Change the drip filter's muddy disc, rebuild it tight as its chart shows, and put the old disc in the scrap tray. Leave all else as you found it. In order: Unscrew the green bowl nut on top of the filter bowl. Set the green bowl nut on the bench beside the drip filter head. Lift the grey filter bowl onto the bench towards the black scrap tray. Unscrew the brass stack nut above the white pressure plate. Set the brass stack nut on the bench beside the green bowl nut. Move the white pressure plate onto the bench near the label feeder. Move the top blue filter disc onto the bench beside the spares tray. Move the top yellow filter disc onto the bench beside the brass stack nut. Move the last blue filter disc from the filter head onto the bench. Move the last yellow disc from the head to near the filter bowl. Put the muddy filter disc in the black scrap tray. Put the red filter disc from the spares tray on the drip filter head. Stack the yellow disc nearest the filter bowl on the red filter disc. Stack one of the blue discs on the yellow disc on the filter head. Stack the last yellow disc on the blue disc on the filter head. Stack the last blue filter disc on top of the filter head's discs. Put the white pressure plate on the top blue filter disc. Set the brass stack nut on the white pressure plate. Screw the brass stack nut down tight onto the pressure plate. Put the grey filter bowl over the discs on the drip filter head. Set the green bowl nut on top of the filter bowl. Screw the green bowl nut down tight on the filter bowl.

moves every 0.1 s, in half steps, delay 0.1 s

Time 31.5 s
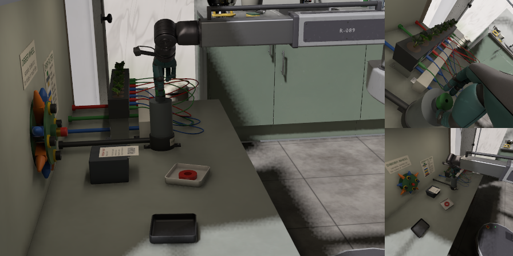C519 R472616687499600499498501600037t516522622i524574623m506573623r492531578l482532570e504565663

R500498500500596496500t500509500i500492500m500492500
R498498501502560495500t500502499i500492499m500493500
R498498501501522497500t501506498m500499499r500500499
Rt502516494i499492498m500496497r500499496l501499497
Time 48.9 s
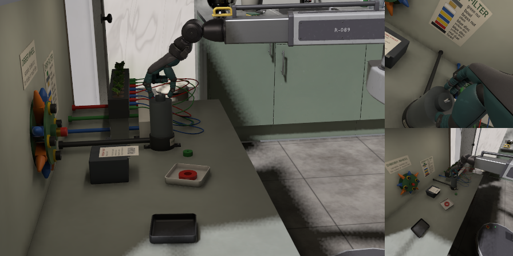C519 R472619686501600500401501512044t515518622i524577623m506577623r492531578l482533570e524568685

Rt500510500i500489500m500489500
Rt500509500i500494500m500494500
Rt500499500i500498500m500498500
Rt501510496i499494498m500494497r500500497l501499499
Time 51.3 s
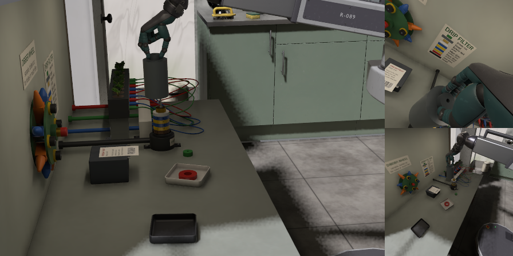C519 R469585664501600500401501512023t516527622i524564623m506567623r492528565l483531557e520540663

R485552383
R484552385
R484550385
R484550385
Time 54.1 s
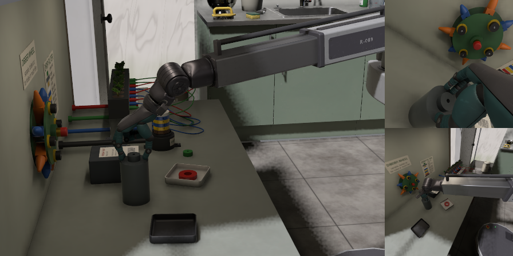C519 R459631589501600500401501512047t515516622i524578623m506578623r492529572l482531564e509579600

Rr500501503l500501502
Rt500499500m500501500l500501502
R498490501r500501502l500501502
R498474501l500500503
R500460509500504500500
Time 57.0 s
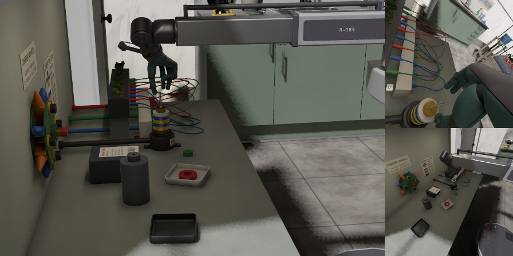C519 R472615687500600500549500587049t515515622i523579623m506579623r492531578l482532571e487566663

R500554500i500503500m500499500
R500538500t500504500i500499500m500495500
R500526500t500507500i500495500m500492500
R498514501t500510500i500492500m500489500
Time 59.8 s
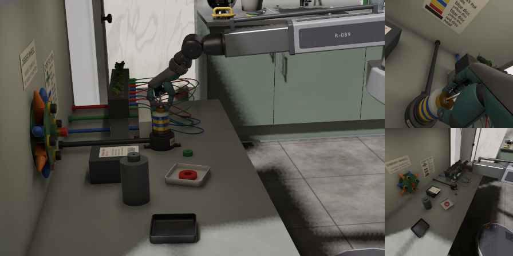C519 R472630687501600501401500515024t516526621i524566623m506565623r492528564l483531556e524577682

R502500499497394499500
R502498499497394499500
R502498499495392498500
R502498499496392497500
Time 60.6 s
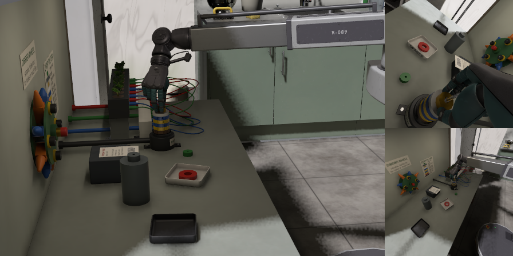C519 R472630687499600500485500401025t516526622i524566623m506565623r492528564l483531557e499578709

R501498502499490498500i500501500r500500499l501500500
R501498502499542498500t500499500m501500500r500500499
R501500502501582497500i500501500m500501500
R500500500502602499500t500496500i500505500m500504499r500500501l500500501
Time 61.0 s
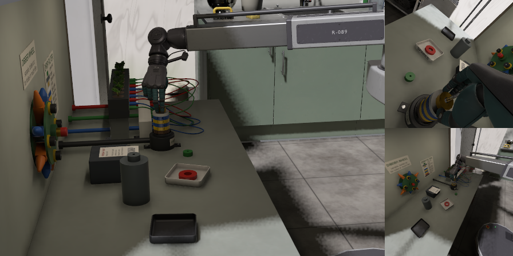C519 R472630687500600500481500402029t515524622i524568623m507568624r492529565l483531556e496578710

R500500500500610500500t500495500i500507500m500508499r500500505l499501505
R500500500498610501500t500497500i500505500m500508499r499502509l500500505
R498500501501610502500i500502500m500504499l500500507
R498500501501612502500t500501500m499500500r499502508l500501510
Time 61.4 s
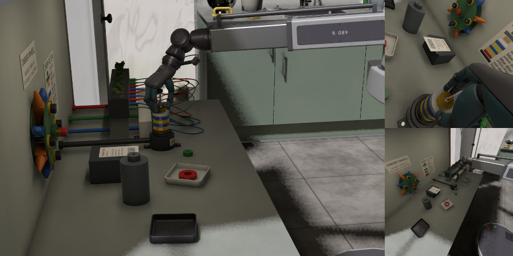C519 R472630687501600500416501445040t515520622i524575623m507576623r492529571l482531561e515578703

R500500500501610502500m500498500r500501505
R499500498501610502500r500501503l500500505
R499500498503610501500l500501502
R497498499504610503500l500500502
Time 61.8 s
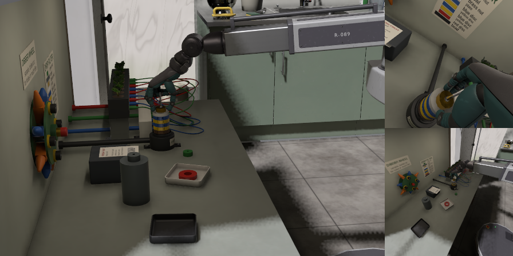C519 R472630687502600499403502523039t516521622i524574623m506575623r491531578l482532569e524577686

R497498499504608503500l500501502
R497500499503608501500
R497500499502610499500
R498500501502610499500r500499500
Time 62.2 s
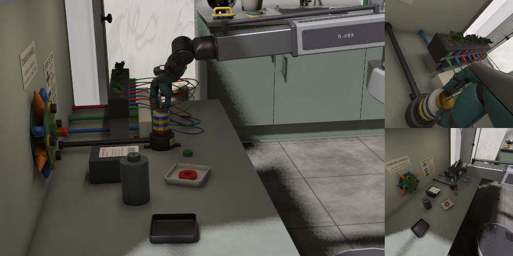C519 R472630687500600499459501591039t516521622i524574623m507574623r491532578l482532570e512577665

R498500501502610499500
R497500499502608499500t499503500i500496500m500497500
R497500499502604499500t499506500i500492500m500493500r500500499
R498500501502580499500t500509500i500490500m500490500
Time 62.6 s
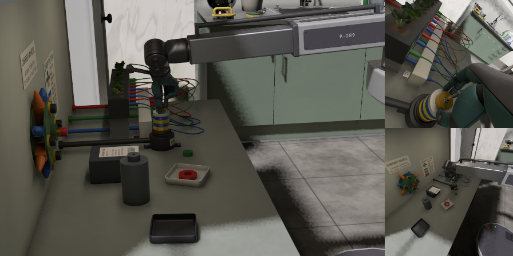C519 R472630687499600499526501596036t515522622i524572623m507573623r491531579l482532570e496578662

R498500501501540497500i500494500m500495500
Rt500498500i500498500m500495500
R498500501500502500500t501509497i499493498m499496498r500500498l500500499
Rt503520493i498488497m499490496r500499496l501499496
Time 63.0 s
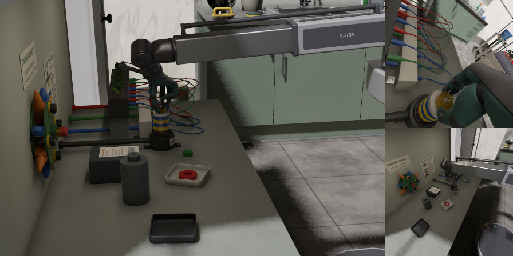C519 R472630687500600500551500586028t514524622i524567624m507567623r491531579l482532570e486578663

R500500500t504529489i497484496m499487494
Rr500499496l502499496
Rr500499496l502500496
R502498499r500499496
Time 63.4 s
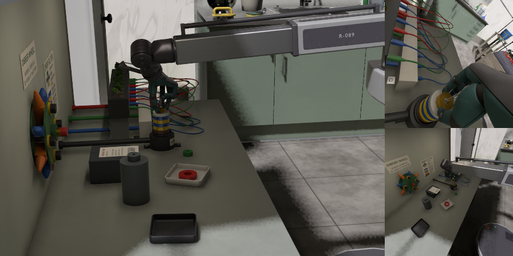C519 R472630687500600500551500586025t515526622i524566623m506566622r491530574l483531565e486578663

Rr500499496l501499496
Ri498484496r500499496l500499496
hold
Rt502526490r500499496l500500497
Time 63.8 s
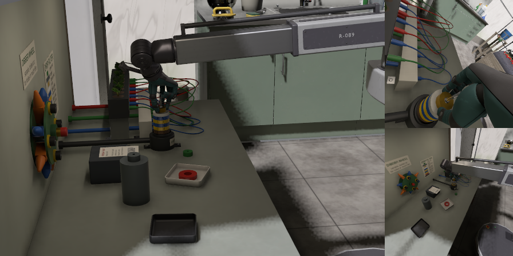C519 R472630687500600500552500586025t515526622i524566623m506566622r491529570l483530560e486578663

R502498499500496500500r500499496
R500498500500478500500
R500500500500454500500r500500496l500501499
R502500499500426500500
R502498499500404500500
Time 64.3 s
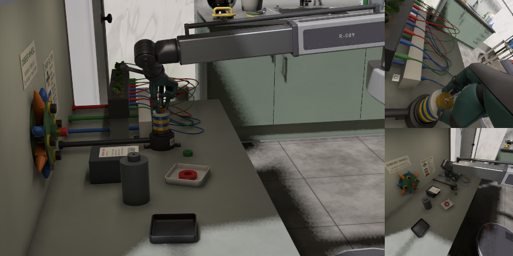C519 R472630687500600500537500593024t516526622i524565623m506566622r492528567l483531558e490578662

R500498500500394500500
R500500500498390501500t500526490m500487495r500501497
R502498499498390501500
R502498499499390503500
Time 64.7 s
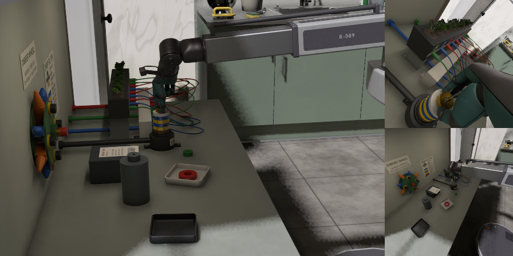C519 R472630687501600500454501589024t516527621i525566623m506567623r492529565l483531557e514577667

R502500499499390503500
R502500499498392501500
R502498499498392501500
R502498499499390503500
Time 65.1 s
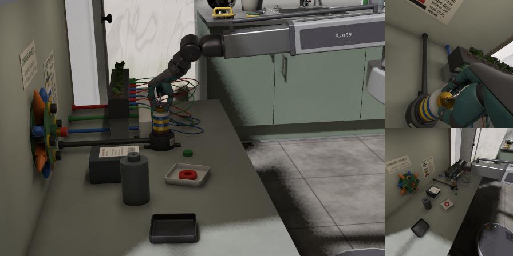C519 R472630687501600500407501537024t515527621i525566623m506567623r492529564l483531556e523577679

R502498499499390503500t502524491m500485494
R503498501498392501500
R501498502497392499500
R500498500497390499500
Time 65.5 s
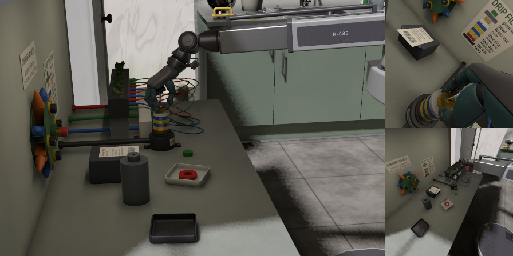C519 R472630686500600501409501459024t514527621i524565623m506568623r492529564l483531556e520577697

R500498500498390501500
R500498500497392499500t503519494i498489497m499489496r500500499
R500498500497400499500t501507498i499497499m500496499l501500500
R500498500497416499500t500501500i500501500m500501500r499500500l500500499
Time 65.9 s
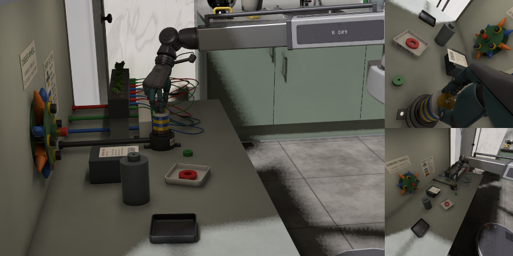C519 R472630686500600501467501406024t513526622i524564623m507567623r492529564l483531556e502578708

R500498500499464498500t499500500i500501500r499500500l499500500
R500498500499516498500i500502500m500502500r500500499l500500501
R500500500500562500500t499500499m500502500r501500500
R498500501500594500500t500498499i500504500m500503500r500500501
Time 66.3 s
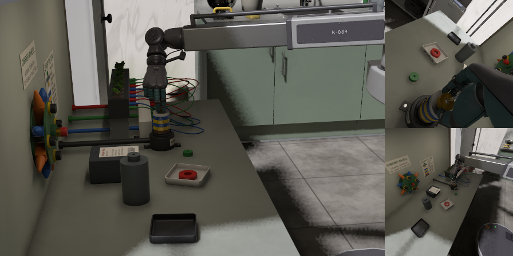C519 R472629686500600500495500400028t513524622i524566623m507569623r491529564l482531556e494578710

R498500501500606500500t501494499i500509500m500506500r500500503l501499504
R500500500500610500500t502495500r500499506l500500508
R500500500501608502500t501498501i499505500m500503500r500501509l500500506
R500500500501608502500i499500500l500501508
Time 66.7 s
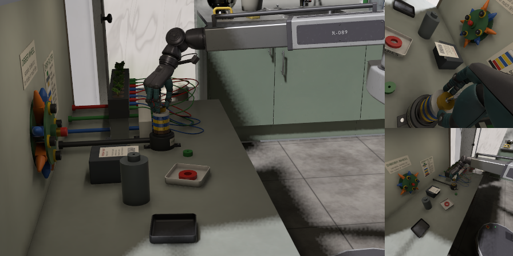C519 R472630686501600500429501430039t514520621i524574623m507574623r492529568l483531560e513578704

R500500500503608501500r499502505l500501505
R500500500503610501500t501501500i500499500r499502504l500501506
R497500499503610501500
R497500499503608501500r500501502l500501503
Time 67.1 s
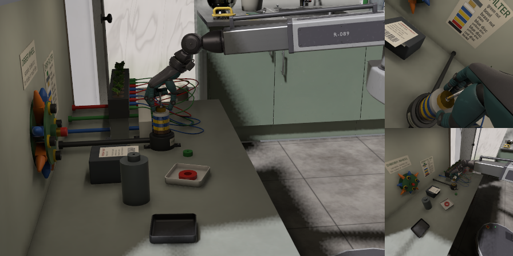C519 R472630687501600499400501503039t514520622i523574623m507575623r491530576l482532567e524577687

R498500501503608501500
R498500501503610501500l500500502
R498500501504610500500
R498500501504610498500l500500501
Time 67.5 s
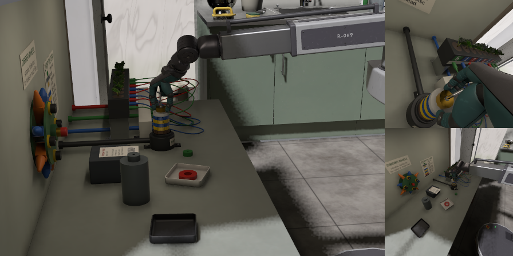C519 R472630687500600498433501574039t515521622i524574623m507575623r491532578l482532570e518577670

R498500501502610499500
R498500501502608499500t500502500i500498500m500498500
R498500501501604497500t500505500i500494500m500494500
R498500501501596497500t500508500i500491500m500491500
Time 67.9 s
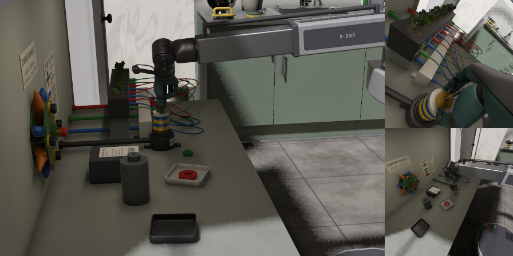C519 R472630687499600499508501600038t515521622i524574623m507575623r491532578l482532570e499578661

R498500501501560497500t500510500i500494500m500490500
Rt500499500i500494500m500495500
R501500502501504497500t501504498m500498499
R498500501t502515495i499490498m499494497r500499496l501500498
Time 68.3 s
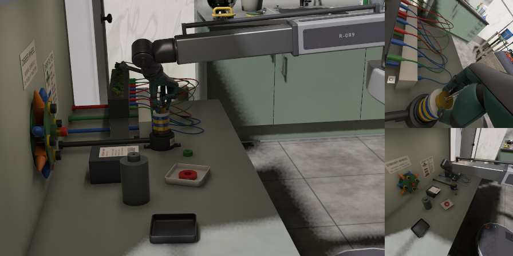C519 R472630687499600500551500586027t514524623i524567623m507566624r491532578l482532570e486578663

Rt503526491i498487497m499490496l502499496
Rt504529489i498485496m499488495r500499496
Ri497484495m500488495r500499496l502499496
Rm500488495r500499496l501499496
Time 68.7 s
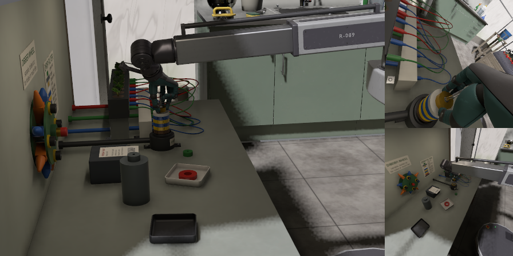C519 R472630687500600501552500586023t513527621i524566623m506565622r492531575l483531566e486578663

Rt505527490i497483496r500499496l501499496
Rr500499496l501499496
Rr500499496l501500497
hold
